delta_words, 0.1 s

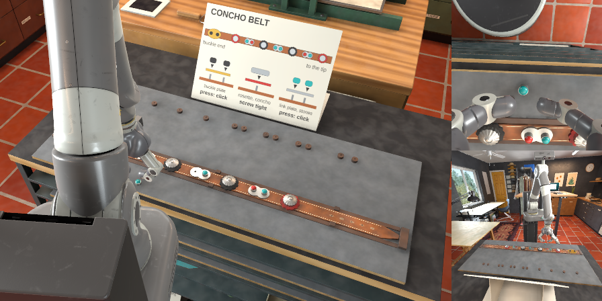R -235 907 775, 0 100 0, -92 0 38, 24, tips 0 -25 157, 30 122 160, 0 23 160, -30 125 157. Base. Camera 958, 0 73 69, 100 -1 0

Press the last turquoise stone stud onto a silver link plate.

R right 0 tipaway 0 open 1t500501500i500504496m500500500r500500500 B500500500
